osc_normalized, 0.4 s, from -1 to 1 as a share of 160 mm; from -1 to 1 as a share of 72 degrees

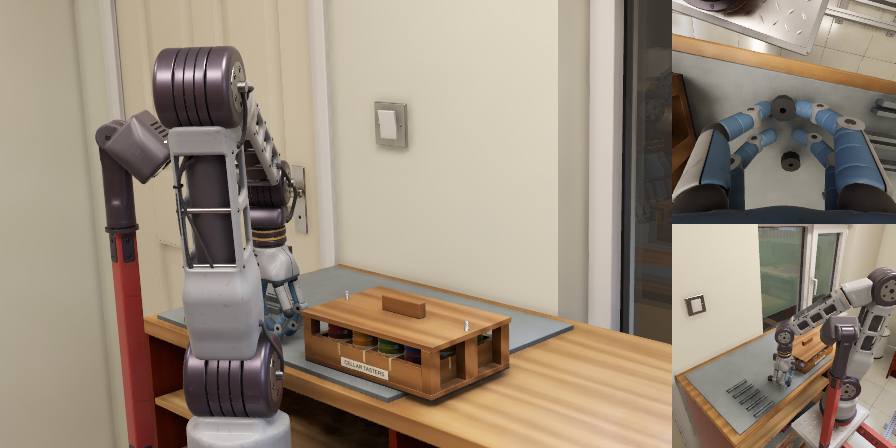R 504 184 27, 0 0 -100, -31 95 0, 23, tips 18 -20 146, 18 19 146, -18 16 145, -18 -16 145. Base. Camera -418 -1314 601, 56 80 -22, 81 -58 -5

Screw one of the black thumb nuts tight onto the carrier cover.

[0.000, 0.000, 0.000, 0.000, 0.000, 0.000, 0.91, 0.000, 0.045, -0.015, 0.000, -0.052, -0.018, 0.000, -0.054, -0.020, 0.000, 0.054, -0.020, 0.000, 0.000, 0.000]
